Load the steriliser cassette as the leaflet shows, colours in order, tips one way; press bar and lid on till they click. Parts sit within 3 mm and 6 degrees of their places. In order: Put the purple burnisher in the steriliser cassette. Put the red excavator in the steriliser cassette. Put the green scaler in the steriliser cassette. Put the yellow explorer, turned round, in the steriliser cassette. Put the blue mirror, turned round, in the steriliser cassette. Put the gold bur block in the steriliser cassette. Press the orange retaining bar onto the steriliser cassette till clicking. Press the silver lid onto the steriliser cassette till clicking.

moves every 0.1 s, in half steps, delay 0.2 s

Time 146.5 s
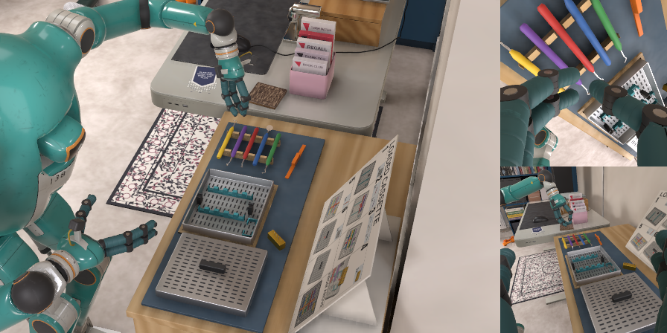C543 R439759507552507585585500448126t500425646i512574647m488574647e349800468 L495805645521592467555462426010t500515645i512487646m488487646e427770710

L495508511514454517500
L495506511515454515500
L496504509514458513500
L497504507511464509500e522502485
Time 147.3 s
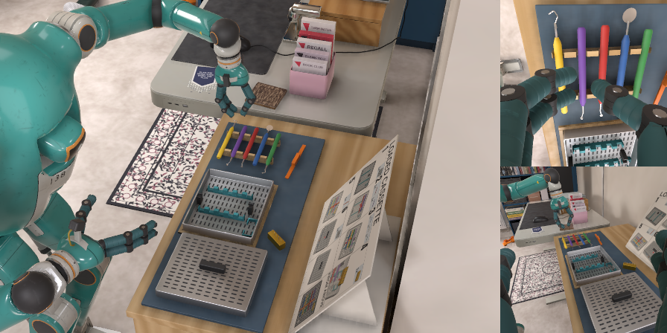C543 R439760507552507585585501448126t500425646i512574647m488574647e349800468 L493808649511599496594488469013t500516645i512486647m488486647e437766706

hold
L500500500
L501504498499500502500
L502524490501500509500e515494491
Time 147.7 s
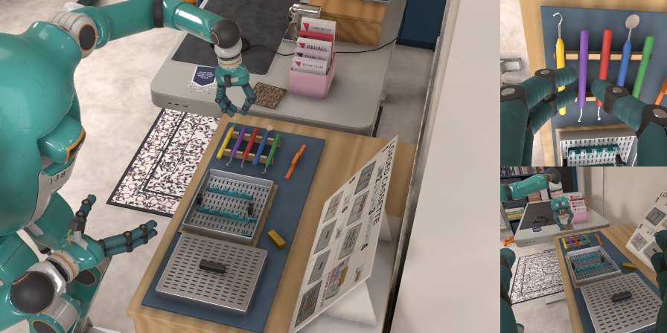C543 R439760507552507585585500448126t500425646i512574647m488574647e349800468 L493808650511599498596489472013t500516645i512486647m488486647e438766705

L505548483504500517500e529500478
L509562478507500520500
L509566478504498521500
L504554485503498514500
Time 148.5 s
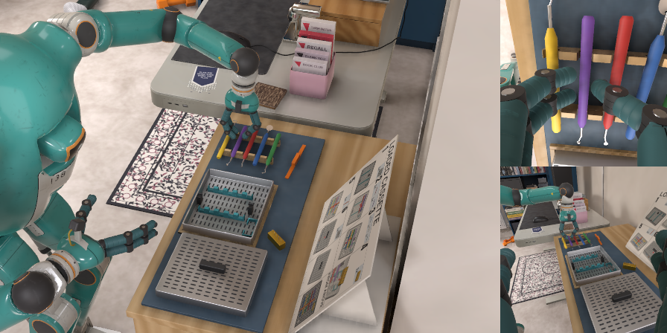C543 R439760507552507585585501448126t500425646i512574647m488574647e349800468 L494825645493600502596508473013t500516645i512486647m488486647e446772696

hold
hold
Lt500497501i500504500m500504500
Lt500496500i500505500m500505500
Lt500496500i500505500m500505500
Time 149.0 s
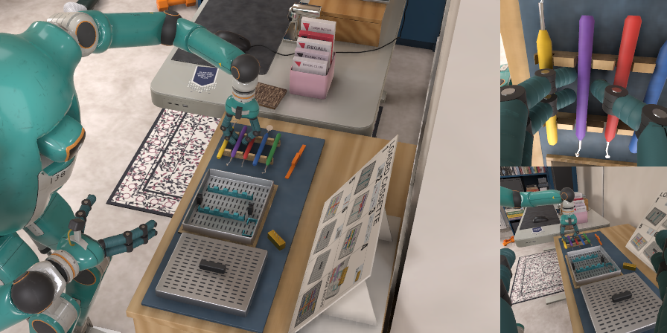C543 R439760507552507585585500448126t500425646i512574647m488574647e349800468 L494829645493600502596508473013t500515645i512486647m488486647e445774696

Lt500499500i500501500m500501500
Lt500495498i500504498m500504498
Lt500491496i500507497m500507497
Lt500488495i500509496m500509496
Lt500489495
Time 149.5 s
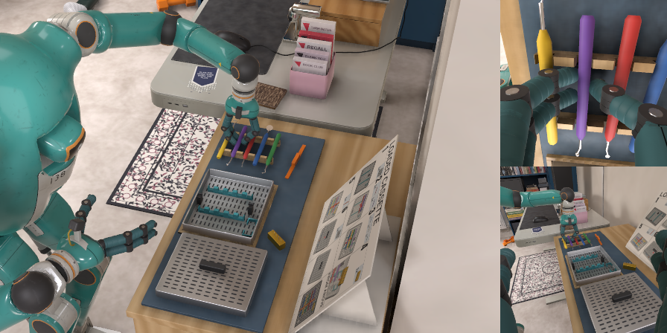C543 R439760507552507585585500448126t500425646i512574647m488574647e349800468 L494829645493600502596507473009t500513646i512488647m488488647e445774696

hold
hold
L500474500t500490496
L500450496e511470505
L502444470e525466491
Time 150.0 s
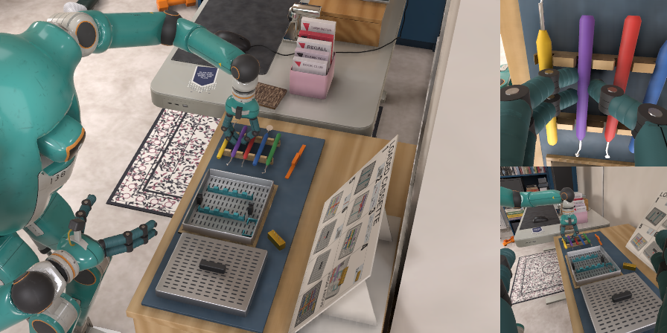C543 R439760507552507585585501448126t500425646i512574647m488574647e349800468 L494829645493600502596507473006t500512645i512489647m488489647e445774696

L504454441e542472472
L507474407e557482448
L509492388e562494426
L509496378e559502412
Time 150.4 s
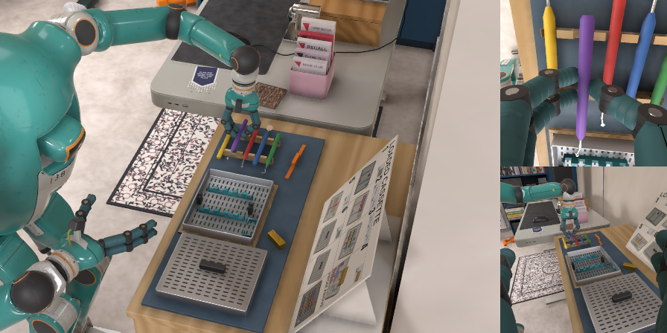C543 R439760507552507585585500448126t500425646i512574647m488574647e349800468 L495819638493600502596507473006t500512645i512489647m488489647e451768694

L508498375e555502406
L510500376e550506399
L511500378
L508502386
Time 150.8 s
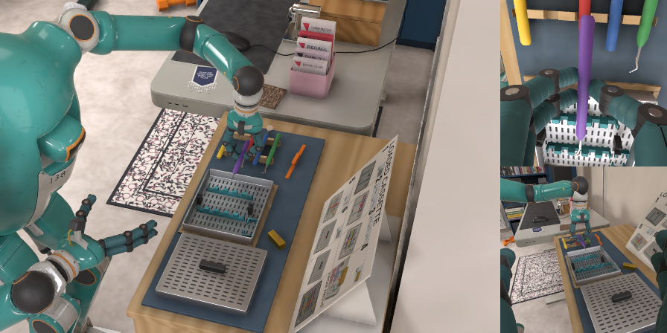C543 R439760507552507585586501448126t500425646i512574647m488574647e349799468 L497818612493600502596508473006t500512645i512489647m488489647e464767676

L507508403
L504520439
L502528475
L500522496
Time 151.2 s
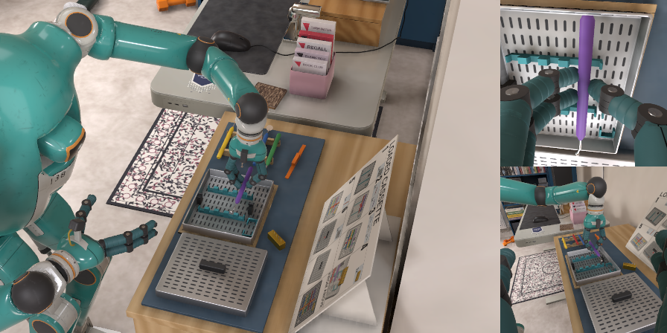C543 R439760507552507585585501448126t500425646i512574647m488574647e349800468 L499818588493600502596508473006t500512645i512489647m488489647e471769654

hold
hold
hold
L503512499499500497500
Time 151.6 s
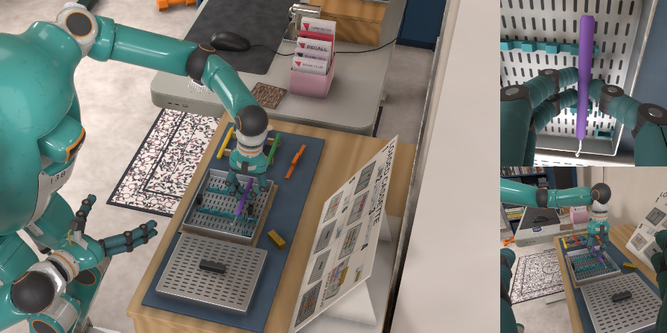C543 R439760507552507585585500448126t500425646i512574647m488574647e349800468 L499823585493600502596507473006t500512645i512489647m488489647e471771651

L504522500
L503522499
L501516498
L500516500
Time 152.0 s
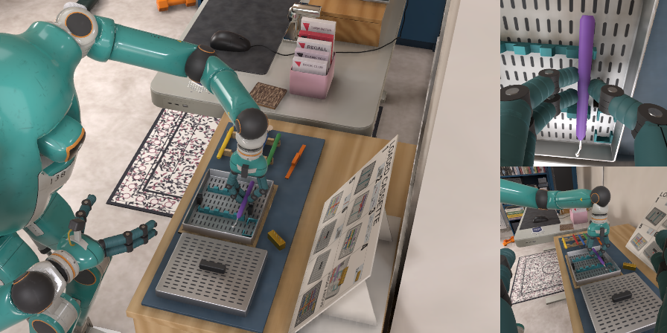C543 R439760507552507585585501448126t500425646i512574647m488574647e349800468 L500825585494600502596506473006t500512645i512489647m488489647e470772651

L500514500t500492497i500507498m500507498
L500510500t500497499i500502499m500502499
Lt500501500i500499500m500499500
Lt500502500i500498500m500498500
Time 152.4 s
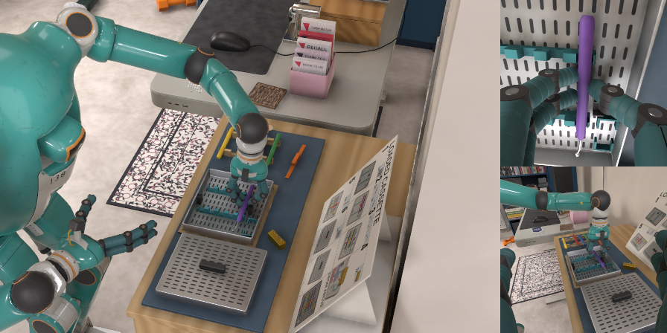C543 R439760507552507585585501448126t500425646i512574647m488574647e349800468 L500828585494600502596506473007t500512645i512488647m488488647e470773651

Lt500503500i500497500m500497500
hold
hold
hold
hold
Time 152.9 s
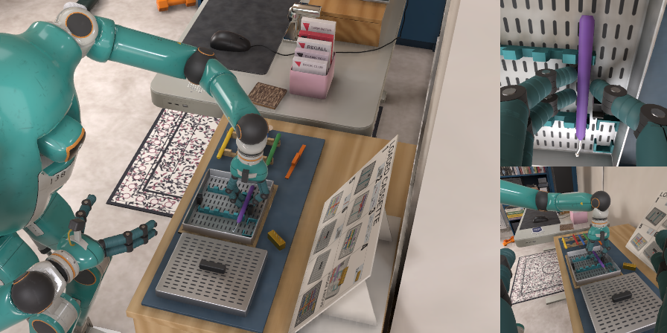C543 R439760507552507585585501448126t500425646i512574647m488574647e349800468 L500829585494600502596506473013t500515645i512485647m488485647e470774651

hold
L502478501
L501458507501500498500i500501500m500501500
L501456538501500494500
L499468574498500490500
L499478600497500488500
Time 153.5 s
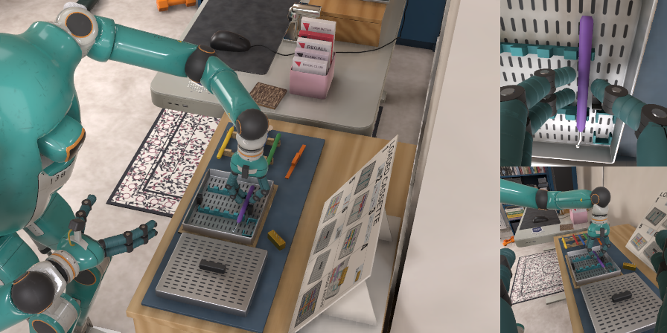C543 R439760507552507585585501448126t500425646i512574647m488574647e349800468 L500824585495600502596505473014t500516646i512485647m488485647e471772651

L499484610497500486500
L498486612497500486500
L498486612497500486500
L497488614497500486500
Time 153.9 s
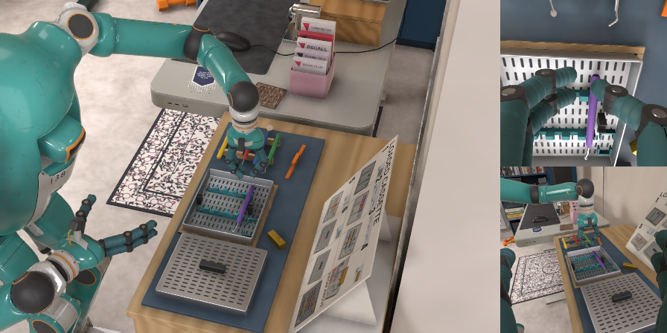C543 R439760507552507585586500448126t500425646i512574647m488574647e349800468 L500819601503600500596497473013t500516646i512486647m488486647e466768672

L498488612497500486500
L496488605497498488500
L497488592496500489500
L498492571498500490500
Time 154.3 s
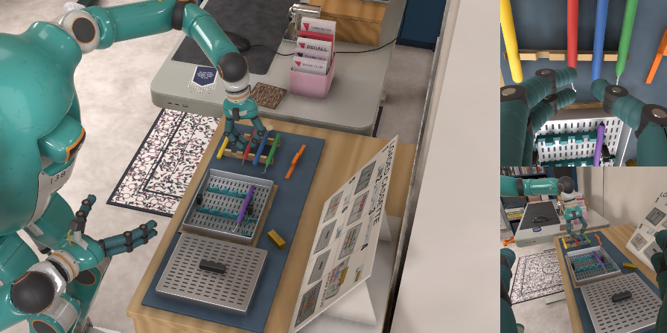C543 R439760507552507585585500448126t500425646i512574647m488574647e349800468 L500816629516599498595484473013t500516646i512486647m488486647e453758695

L499494548
L501498522501500498500
L501500507
hold
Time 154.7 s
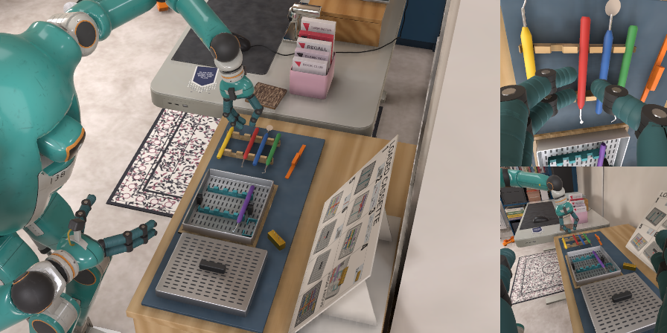C543 R439760507552507585585500448126t500425646i512574647m488574647e349800468 L499814645522597496594477474013t500516646i512486647m488486647e442746707

hold
L504518491498500499500
L510536482496500498500
L510544481496500498500
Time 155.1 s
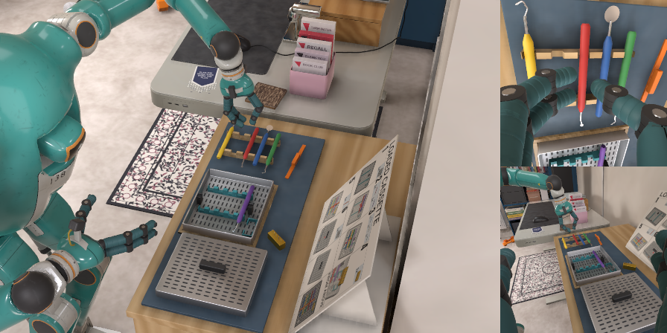C543 R439760507552507585585500448126t500425646i512574647m488574647e349800468 L500814646523597496594477474013t500516646i512486647m488486647e441745707

L510542482
L505538489498500499500
L502532494
L501526498
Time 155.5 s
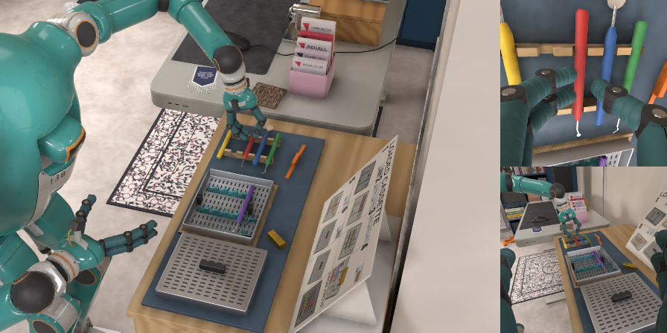C543 R439760507552507585585501448126t500425646i512574647m488574647e349800468 L501822642523597494594476474013t500516646i512486647m488486647e443753705

L500524500
L500516500
hold
L500500500
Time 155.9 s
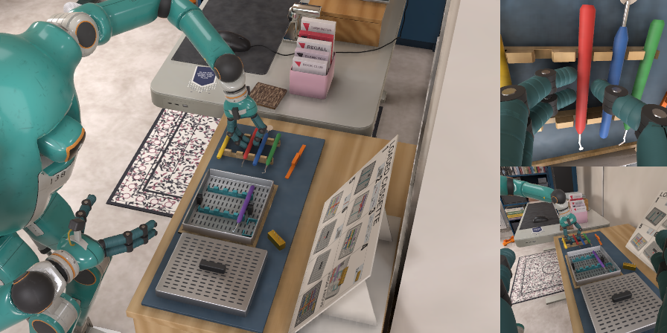C543 R439760507552507585585500448126t500425646i512574647m488574647e349800468 L502829642523597493594476474013t500516646i512486647m488486647e444757704

Lt500496500i500505500m500505500
Lt500495500i500506500m500506500
Lt500495500
Lt500498499i500502499m500503499
Lt500494497i500505497m500505497
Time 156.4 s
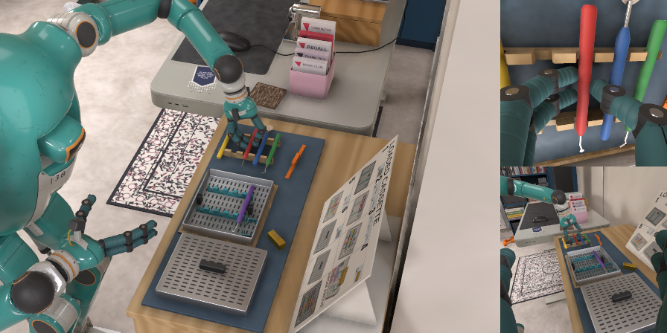C543 R439760507552507585585500448126t500425646i512574647m488574647e349800468 L502829642523597493594476474009t500514646i512488647m488487647e444758704

Lt500490495i500508496m500508496
Lt500489495i500509496m500509496
Lt500489495m500509496
Lt500490496i500509496
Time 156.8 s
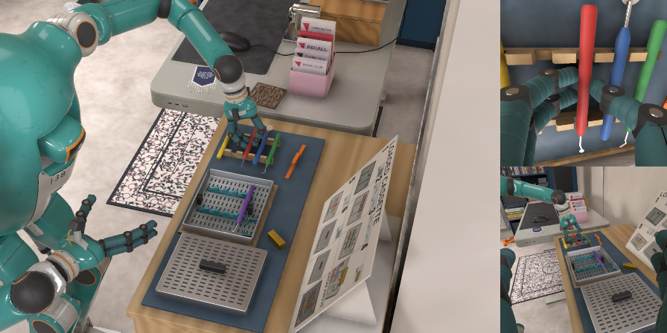C543 R439760507552507585585501448126t500425646i512574647m488574647e349800468 L502829642523597493594476474008t500513645i512488647m488488647e443758704

Lm500510496
hold
L500496500
L500476500
